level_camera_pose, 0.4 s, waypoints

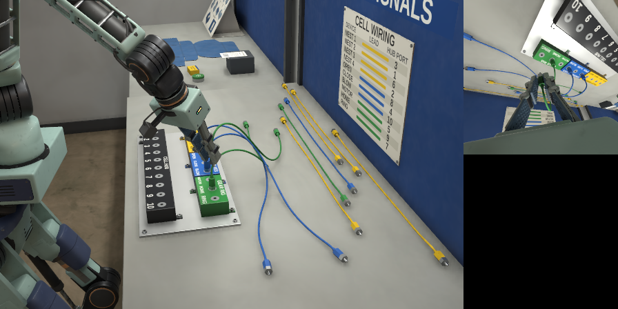R -67 513 1024, 31 87 38, -82 4 57, 15. Base. Camera 687, -1 45 89, 100 3 0
R483628506531587538418504557015 B500500500

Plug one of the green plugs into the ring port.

R478644509529586542418500558000
